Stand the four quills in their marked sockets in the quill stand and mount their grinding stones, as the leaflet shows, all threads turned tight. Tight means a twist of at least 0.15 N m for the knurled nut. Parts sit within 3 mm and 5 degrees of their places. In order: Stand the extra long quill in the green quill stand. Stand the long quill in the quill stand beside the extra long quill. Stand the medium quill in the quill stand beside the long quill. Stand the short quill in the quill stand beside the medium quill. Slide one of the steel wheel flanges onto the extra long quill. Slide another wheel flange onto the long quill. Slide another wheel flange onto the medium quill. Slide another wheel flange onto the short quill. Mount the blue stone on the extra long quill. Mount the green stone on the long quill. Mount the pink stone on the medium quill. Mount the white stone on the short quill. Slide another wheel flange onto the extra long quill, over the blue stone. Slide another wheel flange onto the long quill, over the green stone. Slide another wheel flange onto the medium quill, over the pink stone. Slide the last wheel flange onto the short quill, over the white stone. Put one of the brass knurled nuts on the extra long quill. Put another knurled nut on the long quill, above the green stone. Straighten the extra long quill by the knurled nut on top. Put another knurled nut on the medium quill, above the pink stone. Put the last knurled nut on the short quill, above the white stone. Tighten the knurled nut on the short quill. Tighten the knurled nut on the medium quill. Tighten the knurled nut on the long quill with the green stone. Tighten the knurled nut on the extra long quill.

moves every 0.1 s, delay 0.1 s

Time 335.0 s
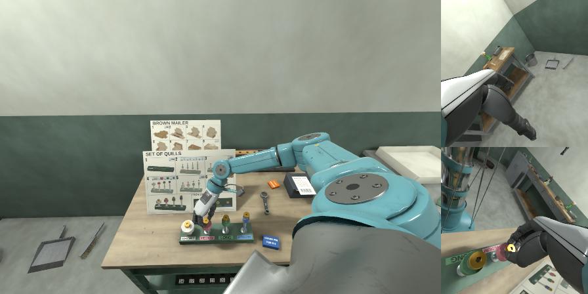C536 R486650336501600500414501448013t515534623i524562625m506561624e567567338 L365577198499600501597501475096t515512623i521394624m504394625e420512127 E454536

R500500499500534500500
R500500498500531500500e515505491
R499500498499531501500e516515486
R500500498500535500500e516525480
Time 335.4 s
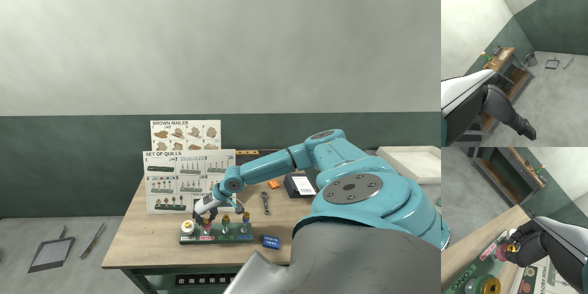C536 R486650335501600500400501495013t515534623i524561625m506561624e574568335 L365577198499600501597501475096t515512623i521394624m504394625e420512127 E454536

R500501499500540500500
R500501501500545500500
R500500502501549500500
R500500501501552500500
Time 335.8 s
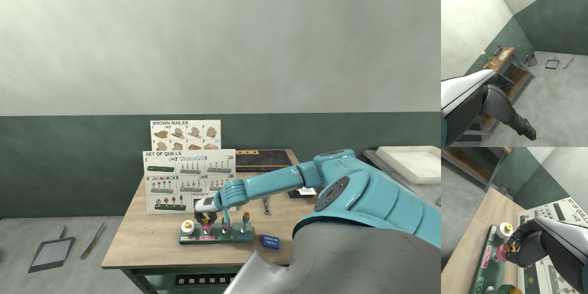C536 R486650335500600499414500552013t515534623i524561625m506561624e576581326 L365577198499600501597501475096t515512623i521394624m504394625e420512127 E454536

R500500500500553500500
R500500500500553499500
R500500500500554499500
R500500499500554499500
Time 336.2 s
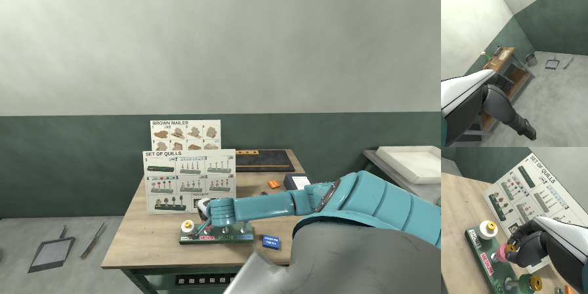C536 R486649336499600500474500597013t515534623i524562625m506561624e564601313 L365577198499600501597501475096t515512623i521394624m504394625e420512127 E454536

R500500499500553499500
R499500499500548499500e448527468
R498499499500538499500e450527450
R499500498499530499500e450522439
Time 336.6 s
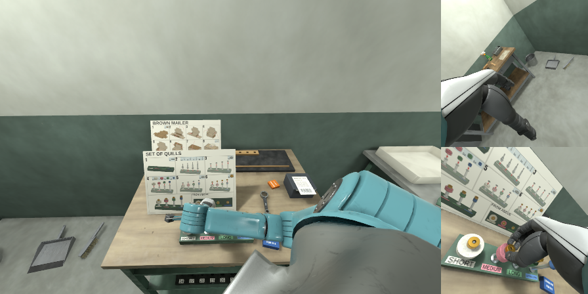C536 R486649336498600501545500589013t515534623i524562625m506561624e544613297 L365577198499600501597501475096t515512623i521394624m504394625e420512127 E454536

R501501497499527498500e451512445
R501501497499521498500e461503463
R500501498499511499500
hold
